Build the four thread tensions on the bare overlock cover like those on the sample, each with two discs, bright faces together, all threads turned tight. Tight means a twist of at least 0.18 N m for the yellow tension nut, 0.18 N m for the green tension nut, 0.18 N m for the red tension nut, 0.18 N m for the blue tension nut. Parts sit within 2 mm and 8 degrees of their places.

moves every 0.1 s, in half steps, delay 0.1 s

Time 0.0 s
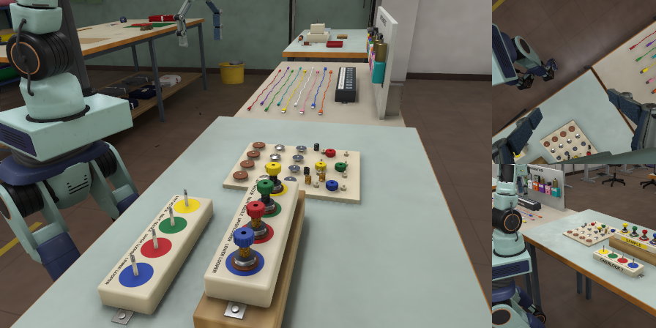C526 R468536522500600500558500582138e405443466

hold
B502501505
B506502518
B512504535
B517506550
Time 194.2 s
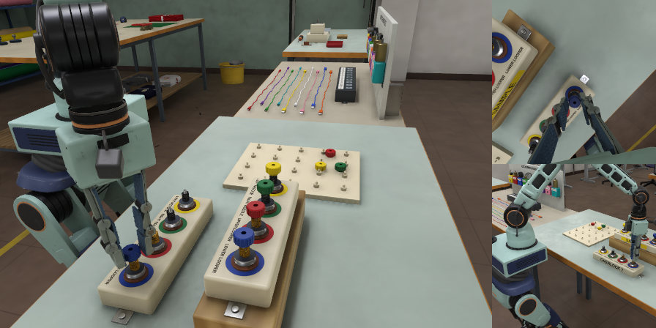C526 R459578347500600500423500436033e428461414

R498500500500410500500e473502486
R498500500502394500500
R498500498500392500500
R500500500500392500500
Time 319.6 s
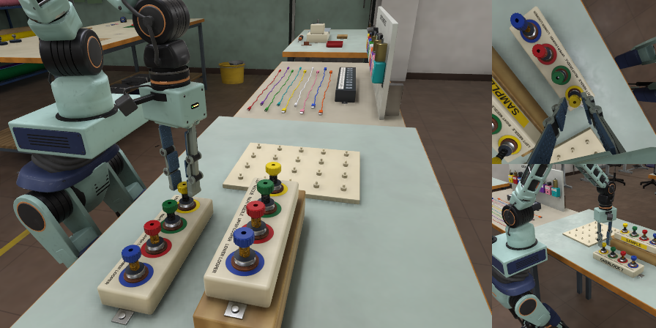C526 R471578392500600500411500546034e404455414

R500500500500392500500
R500500500500394500500
R500500500500400500488
R500500500500434500500e481524473
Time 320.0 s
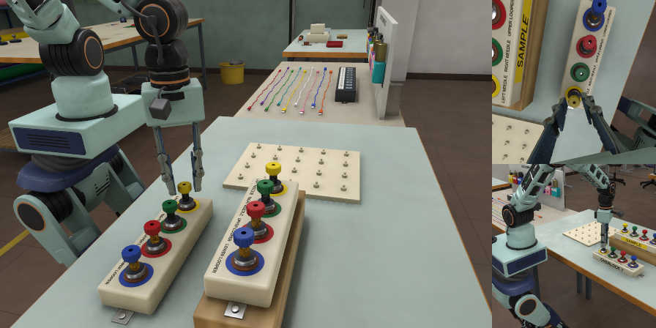C526 R471578392500600500406500467034e398461406

R500502500500478500500
R500502500500538500500
R498502500500588500500
R500502502500608500500
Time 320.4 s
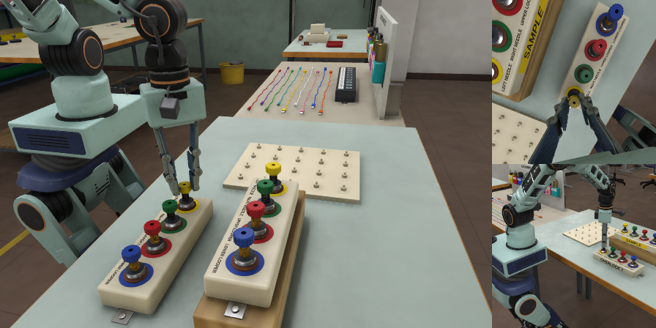C526 R471578392500600500405500468025e396463404

R500502502500610500500
R500500502500610500500
R502500502502610500500e528480532
R502500502502610500500
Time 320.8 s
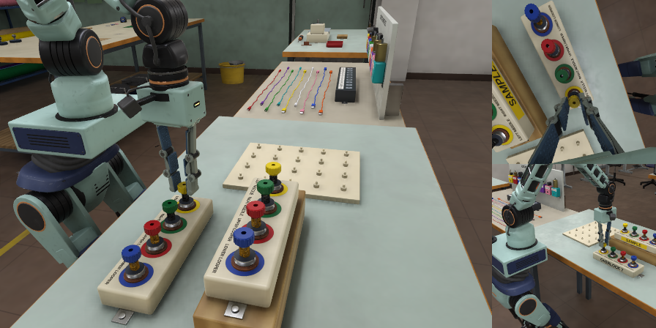C526 R470578392500600500413500549025e403456413

R502500502500612500500
R504500501500610502500
R504500501500608500500e522490522
R504500499500610500500
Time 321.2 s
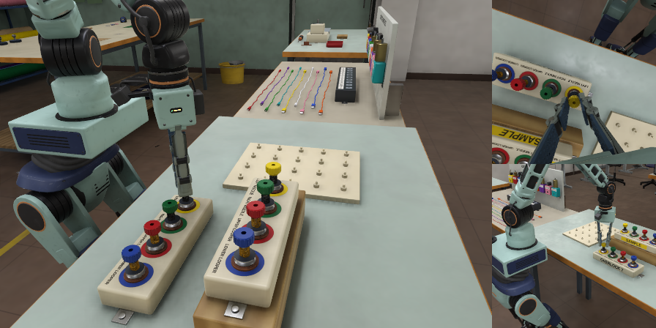C526 R470578392500600500479500598025e409452420

R504500499500610500500
R504500499500608500500
R504500499500608498500
R504500497498610498500
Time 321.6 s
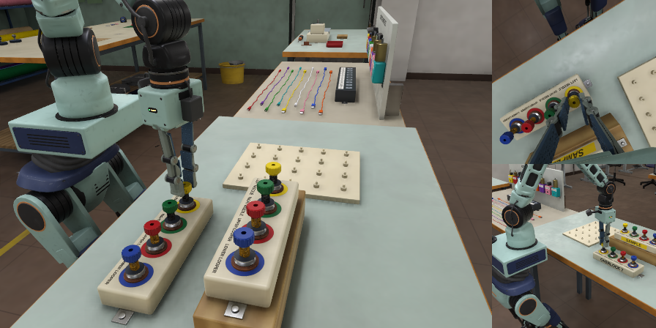C526 R470578392500600500559500581025e414450425

R504500497498610500500e515496516
R502500498500610500500
R502500498500608500500
R502500498500608500500
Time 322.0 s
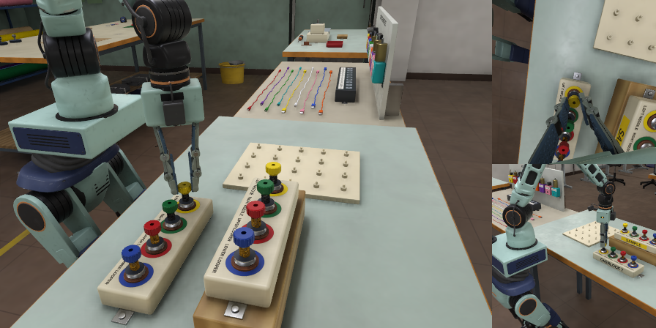C526 R470578392500600500599500511025e417449429

R502500498498610500500
R500500498498612500500
R500500498500608500500
R500500498500608500500e510500508
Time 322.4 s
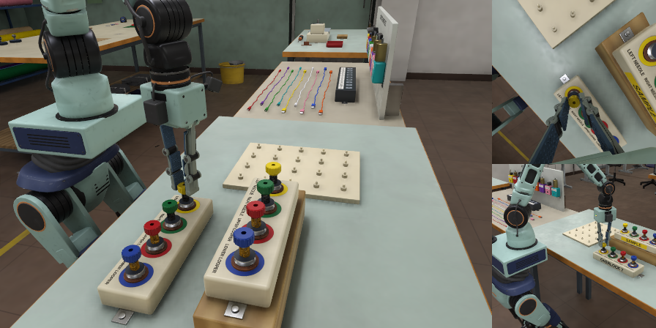C526 R471578392500600500574500433025e421448433

R500500498498610502500
R498500498500608502500
R498500498500610500500
R498500500500610500500
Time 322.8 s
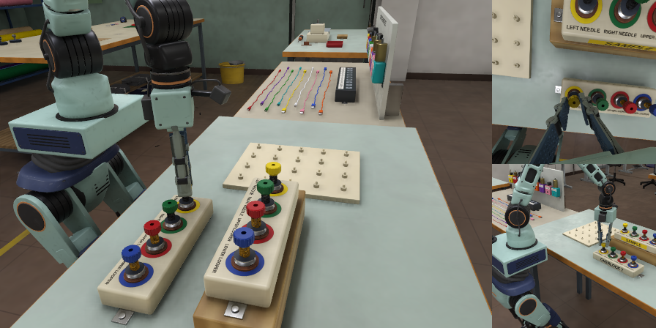C526 R471578392500600500512500401025e424448435

R498500500498600502500
R498500500500564502500
hold
hold
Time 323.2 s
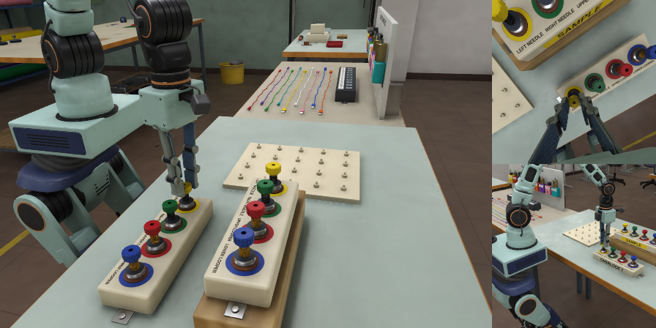C526 R471578392500600500444500417025e427448438

R498500500500500500500
R498500500500500500510
R498502500500496500509
R500502500500484500500
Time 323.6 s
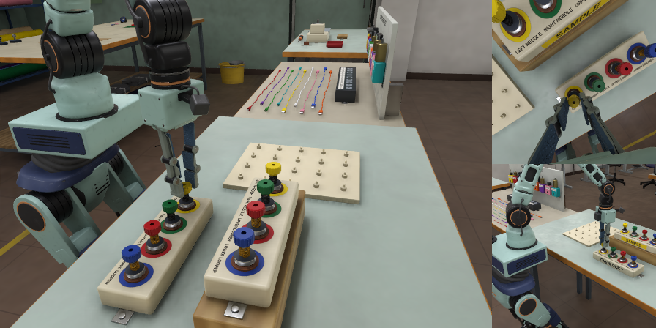C526 R470578392500600500444500417032e427448438

R500502502500450500500e490500490
R500500500500416500500
R500500498500398500500
R502500500500396500500
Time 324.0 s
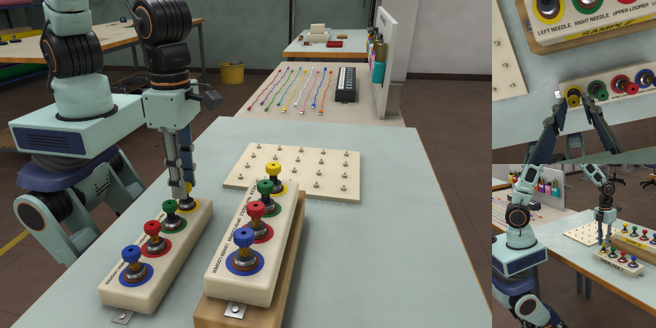C526 R470579392500600500487500401034e425448436

R502500502500394500500
R500500500500396500500
R500500500500396500500e481502483
R500500500500396500500
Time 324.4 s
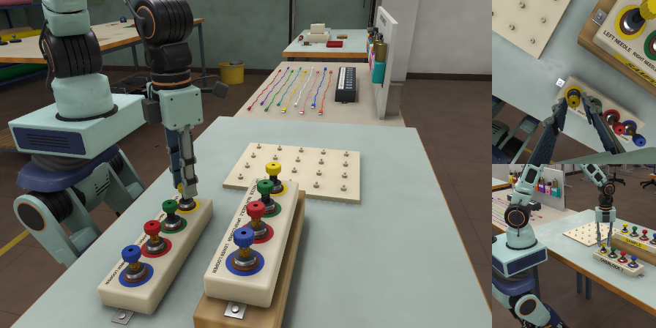C526 R471579392499600500562500422034e423449434

R498500500500396500500
R500500500502396500500
R500500498502396500500
R500500500500396500500
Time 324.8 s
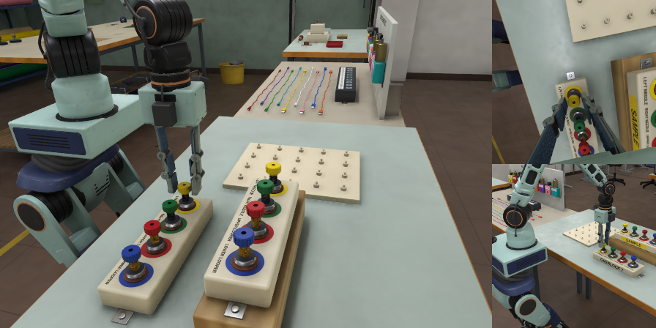C526 R470579392500600500598500480034e419449431

R500500502500396500500e482502481
R502500500500396500500
R500500498500396500500
R500500500500396500500
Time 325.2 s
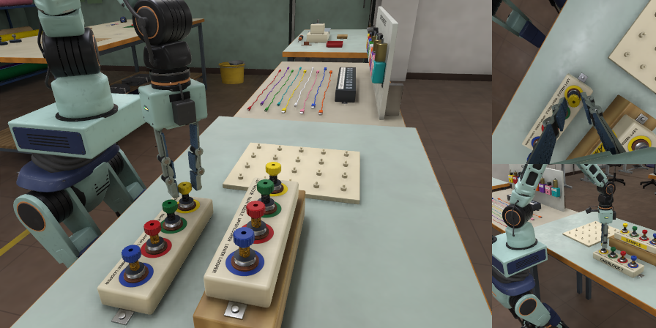C526 R471579392500600500577500564034e416450427

R500500500500398500500
R500500500500396500500e475510476
R500500500500396500500
R500500498500396500500
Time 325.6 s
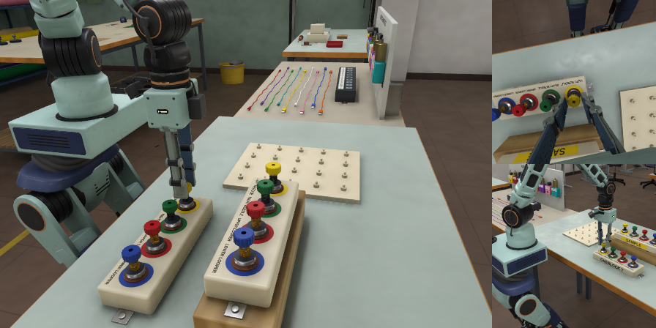C526 R471579392500600500507500600034e412451423

R500500500500396500500
R500500500500396500500
R500500500500396500500e472516466
R500500500500396500500
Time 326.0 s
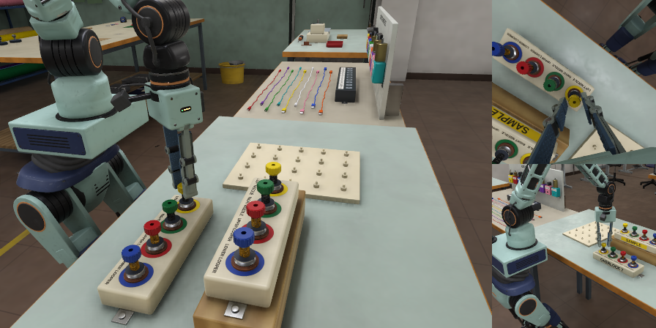C526 R471579392500600500434500575034e407454417

R500500500500396500500
R500500500500404500466
R500500500500436500500
R500500500500472500500
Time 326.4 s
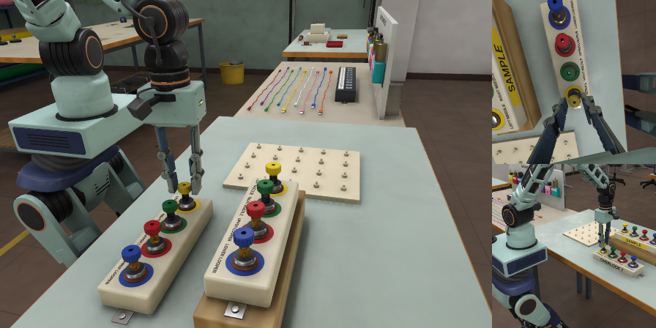C526 R470579392500600500401500512029e401458410

hold
hold
hold
hold
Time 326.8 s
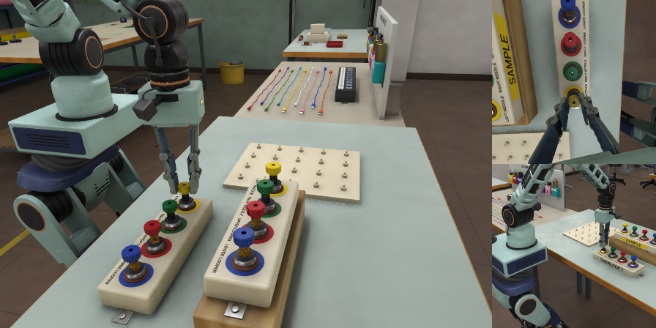C526 R470579392500600500400500505024e400459409

R500500500500544500500
R500500500500588500500e519482525
R502500500500602500500
R502500500500602500500
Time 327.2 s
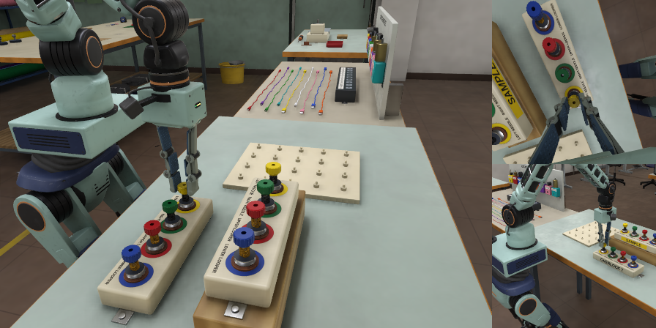C526 R470579392500600500407500537024e402457412

R502500500500604500500
R502500500500604500500
R502500500500604500500
R502500500500602500500e520492521
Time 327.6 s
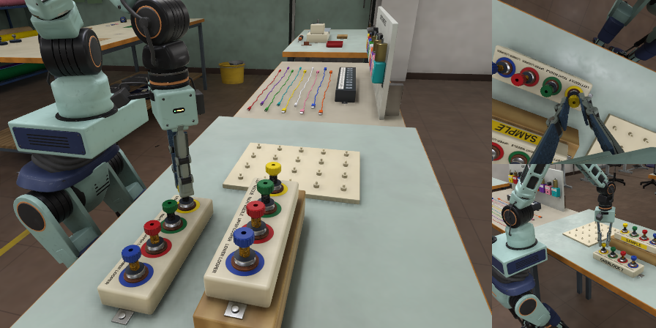C526 R470579392500600500470500595024e408453419

R502500500500604500500
R502500500500602500500
R502500500500604500500
R502500498500604500500
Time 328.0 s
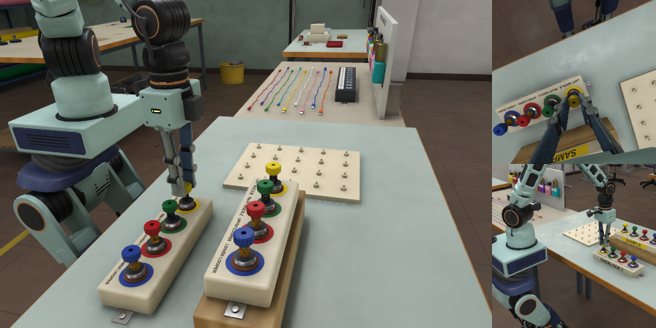C526 R470579392500600500537500593024e413450424

R502500498500602500500
R502500498500602500500e512498512
R502500498500604500500
R502500498500602500500
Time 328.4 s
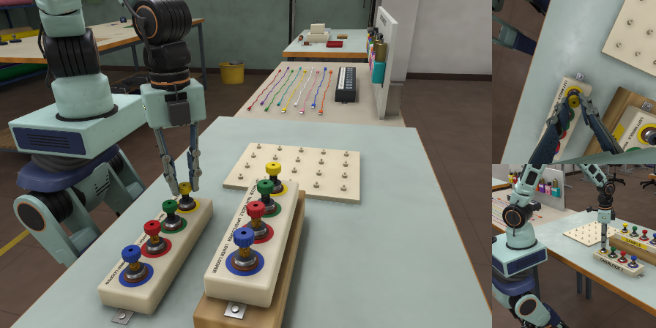C526 R470579392500600500595500530024e417449428

R502500498500604500500
R502500498500604500500
R500500498500602500500
R500500498500598500500
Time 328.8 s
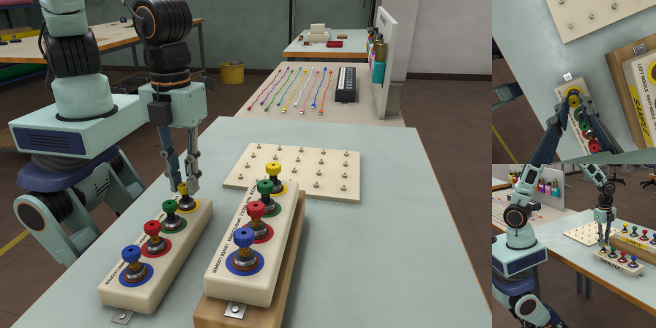C526 R470579392500600500588500453024e420449432

R500500498500572500500
R500500498500546500500
R500500498500532500500e500500498
R500500498500530500500
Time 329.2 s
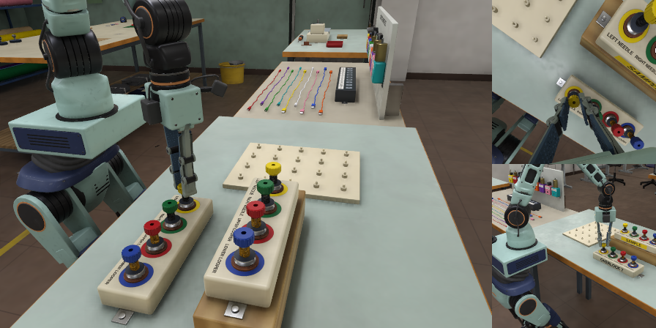C526 R471579392500600500555500417024e423449434

R500500498500530500500
R500500498500530500500
R500500498500528502500
R500500498500528502500
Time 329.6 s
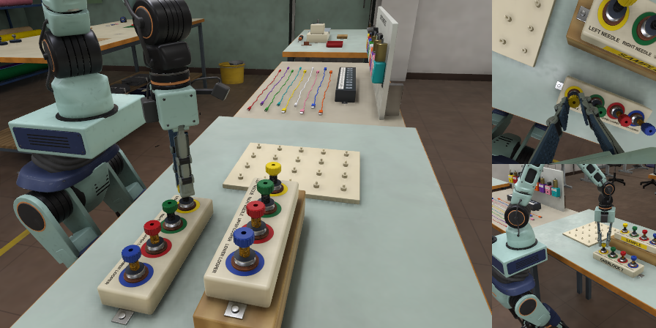C526 R471579392500600500535500406024e423448434

R500500500500530500500
R500500500500530500500
R500500500500530500500
R500500500500530500500
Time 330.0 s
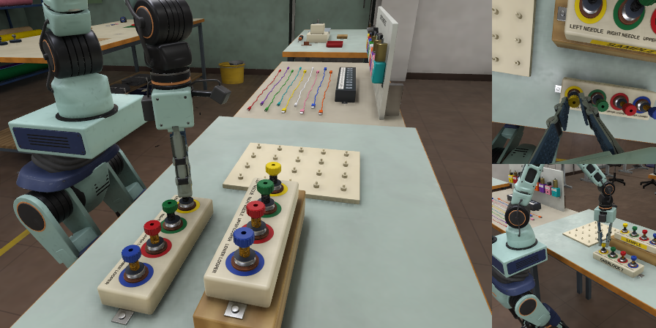C526 R471579392500600500513500401024e424448435

R500500500500496500500
hold
hold
hold
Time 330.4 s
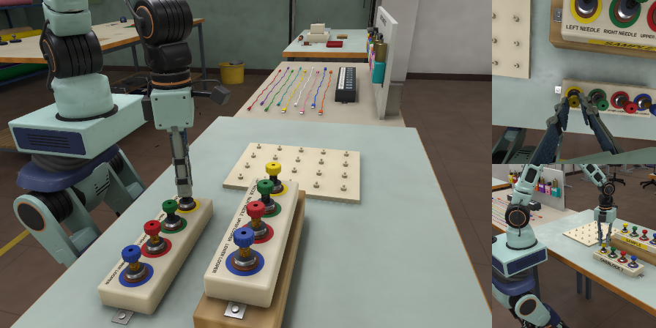C526 R471579392500600500511500401024e424448436

hold
R500500500500502500500
R500500500500508500500
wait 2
R500500500500504500510
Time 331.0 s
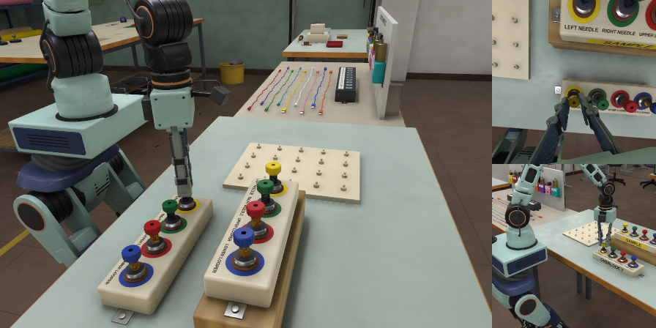C526 R471579392500600500509500400024e424448436

hold
hold
hold
hold
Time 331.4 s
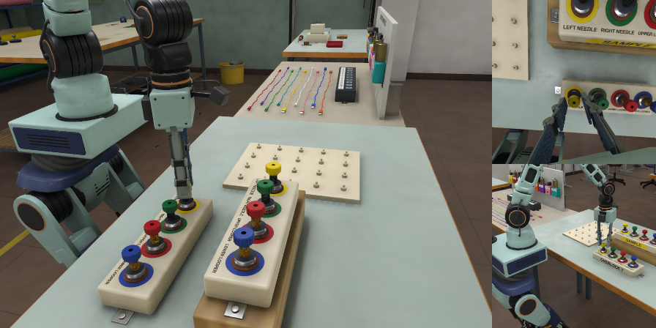C526 R471579392500600500508500400034e424448436

hold
R500486500
R498470500
R496448503500494500500
R495428505500488500500
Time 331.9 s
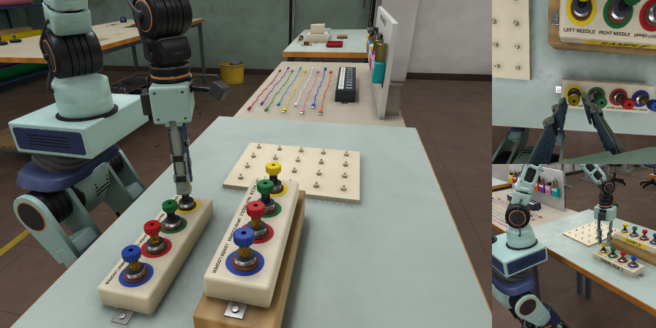C526 R471575392500600500507500400034e423447437

R486414515500478500500
R476408527500468500500
R466412535500464502500
R464424535500466502500
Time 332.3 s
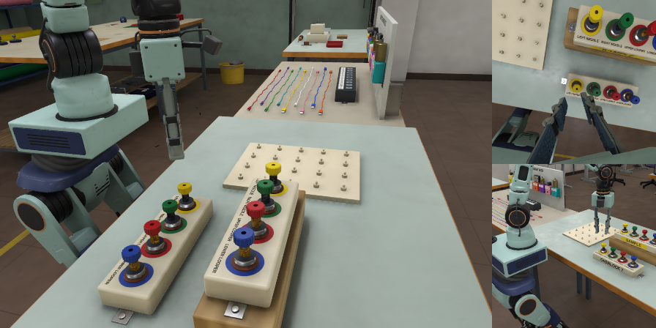C526 R468557395501600499524499403034e413443448

R469442532502466502500
R474462527502470502500
R486484513502484502500
hold
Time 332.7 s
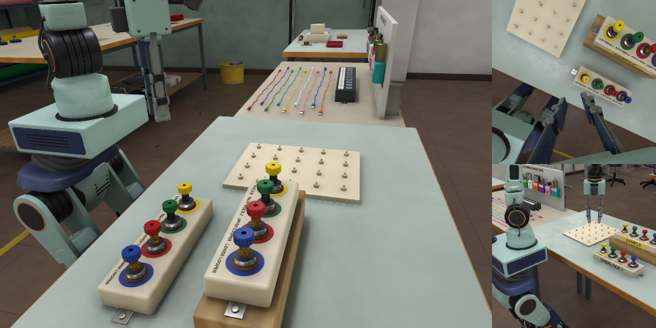C526 R461544402500600500547499412034e404440460

hold
R500500500500500500500
hold
hold
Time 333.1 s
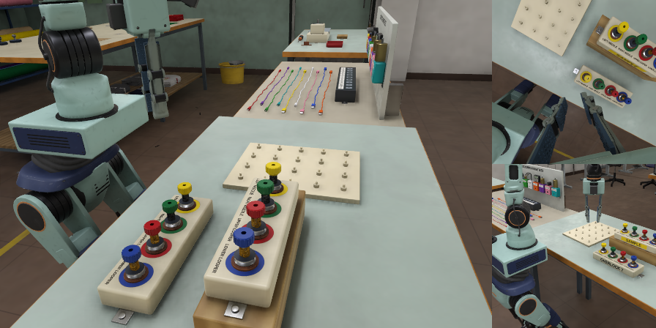C526 R460544403500600500549500413034e403440460

hold
hold
hold
hold
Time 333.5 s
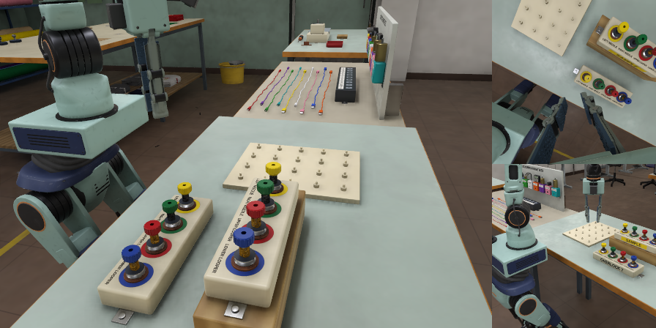C526 R460544403500600500549500413034e403440460

hold
hold
hold
hold
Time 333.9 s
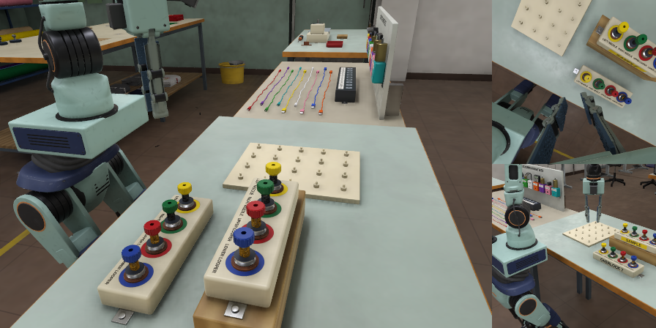C526 R460544403500600500549500413034e403440460

done
